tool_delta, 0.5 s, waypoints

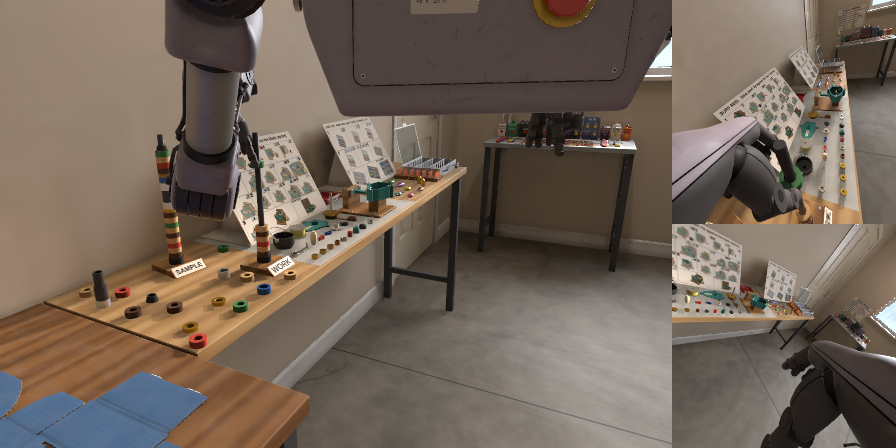R 409 140 934, 0 100 0, 0 0 100, 96, tips 15 -12 123, 26 105 124, 5 106 125, -16 106 122, -40 102 103. L -191 185 1087, 37 93 2, 18 -5 -98, 16, tips 15 -23 124, 22 -65 125, 5 -44 69, -11 -41 61, -27 -38 55. Base. Camera 445, -1 30 95, 100 2 0

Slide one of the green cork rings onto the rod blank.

R500500500 L458495607501500500484t501489498i499510497m500500495r500499496l500498496 B500500500
